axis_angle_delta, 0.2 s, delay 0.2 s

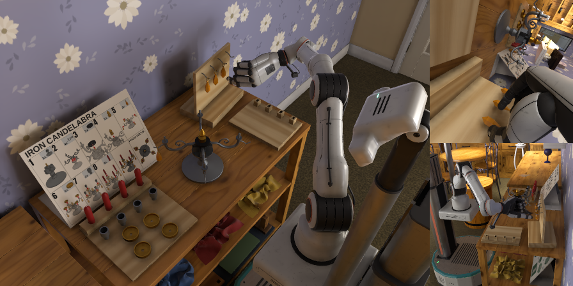R 691 -347 180, 93 17 -33, -22 97 -13, 21, tips 22 37 176, 22 96 178, 9 61 105, -14 58 94, -30 56 84. Base. Camera -103 727 1154, 44 -53 -72, -76 -65 1

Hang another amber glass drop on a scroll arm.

position: 0.5 0.1 -0.1; rotation: -0.73 -0.50 -0.47 0.6; gripper: 2.1; thumb: 0.0 0.0 0.0; index: 0.0 -0.1 0.0; middle: 0.0 0.0 0.0; ring: 0.0 0.0 0.0; little: 0.0 0.0 -0.1
